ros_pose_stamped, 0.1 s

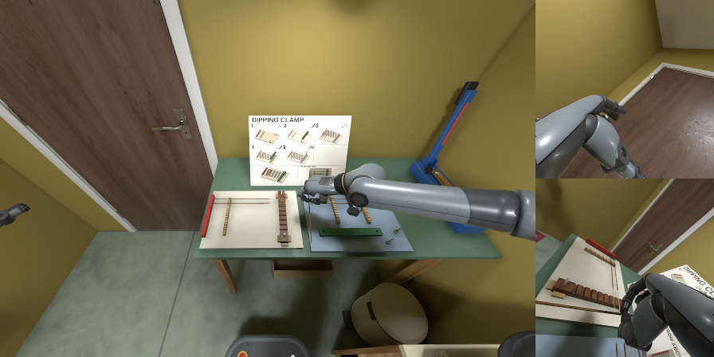R 557 -144 110, 15 13 -98, 43 89 18, 0, tips 17 39 108, 24 52 109, 6 44 66, -13 41 59. L 340 484 393, 99 -10 10, -8 -97 -24, 96, tips 17 13 122, 29 -106 123, 6 -107 125, -18 -107 121. Base. Head 0 46. Camera 156 0 649, 69 0 -73, 0 -100 0
right_pose: {position: {x: 0.5569, y: -0.1438, z: 0.1102}, orientation: {x: 0.224, y: 0.969, z: 0.081, w: 0.059}}
right_gripper: {position: 0.0000}
right_thumb: {thumb_x: 0.0173, thumb_y: 0.0388, thumb_z: 0.1076}
right_index: {index_x: 0.0243, index_y: 0.0517, index_z: 0.1093}
right_middle: {middle_x: 0.0056, middle_y: 0.0440, middle_z: 0.0659}
right_ring: {ring_x: -0.0134, ring_y: 0.0414, ring_z: 0.0588}
left_pose: {position: {x: 0.3399, y: 0.4836, z: 0.3929}, orientation: {x: -0.660, y: 0.117, z: -0.740, w: 0.053}}
left_gripper: {position: 0.0960}
left_thumb: {thumb_x: 0.0169, thumb_y: 0.0127, thumb_z: 0.1220}
left_index: {index_x: 0.0291, index_y: -0.1060, index_z: 0.1235}
left_middle: {middle_x: 0.0056, middle_y: -0.1069, middle_z: 0.1246}
left_ring: {ring_x: -0.0180, ring_y: -0.1070, ring_z: 0.1210}
base: {forward: 0.0000, left: 0.0000, turn_left: 0.000}
head: {pan: 0.001, tilt: 0.798}

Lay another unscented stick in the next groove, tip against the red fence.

right_pose: {position: {x: 0.5536, y: -0.1244, z: 0.1096}, orientation: {x: 0.292, y: 0.948, z: 0.108, w: 0.066}}
right_gripper: {position: 0.0001}
right_thumb: {thumb_x: 0.0183, thumb_y: 0.0424, thumb_z: 0.1062}
right_index: {index_x: 0.0244, index_y: 0.0478, index_z: 0.1070}
right_middle: {middle_x: 0.0056, middle_y: 0.0440, middle_z: 0.0658}
right_ring: {ring_x: -0.0132, ring_y: 0.0415, ring_z: 0.0587}
left_pose: {position: {x: 0.3400, y: 0.4830, z: 0.3941}, orientation: {x: -0.660, y: 0.118, z: -0.740, w: 0.053}}
left_index: {index_x: 0.0291, index_y: -0.1059, index_z: 0.1235}
